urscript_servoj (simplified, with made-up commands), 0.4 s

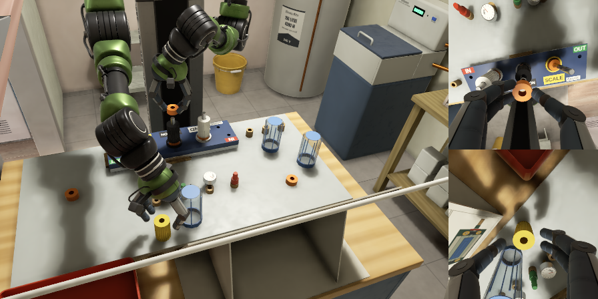R joints -2 40 48 33 -64 121, 738 -149 77, 0 0 -100, -62 -78 0, 55, tips 0 -37 145, 12 35 147, -12 35 147. L joints -32 12 108 37 -101 124, 436 -77 172, 1 0 -100, -20 -98 -1, 23, tips 0 21 145, 12 -20 147, -12 -19 146. Torso joints 734. Base. Camera 1239 -172 722, -72 23 -66, 26 96 5
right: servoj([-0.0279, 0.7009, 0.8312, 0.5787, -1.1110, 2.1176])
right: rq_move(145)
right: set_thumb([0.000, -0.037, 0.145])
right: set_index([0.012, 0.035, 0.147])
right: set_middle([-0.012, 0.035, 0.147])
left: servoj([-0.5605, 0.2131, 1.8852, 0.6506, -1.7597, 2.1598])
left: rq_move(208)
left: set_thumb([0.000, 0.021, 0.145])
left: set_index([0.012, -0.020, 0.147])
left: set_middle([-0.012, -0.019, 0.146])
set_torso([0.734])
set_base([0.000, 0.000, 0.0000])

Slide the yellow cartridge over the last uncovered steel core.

right: servoj([-0.0244, 0.7256, 0.6999, 0.6232, -1.0218, 2.0426])
right: rq_move(174)
right: set_thumb([0.000, -0.029, 0.145])
right: set_index([0.012, 0.027, 0.147])
right: set_middle([-0.012, 0.028, 0.147])
left: servoj([-0.5636, 0.2171, 1.8433, 0.6276, -1.7262, 2.1281])
left: rq_move(238)
left: set_thumb([0.000, 0.012, 0.142])
left: set_index([0.012, -0.011, 0.144])
left: set_middle([-0.012, -0.014, 0.144])
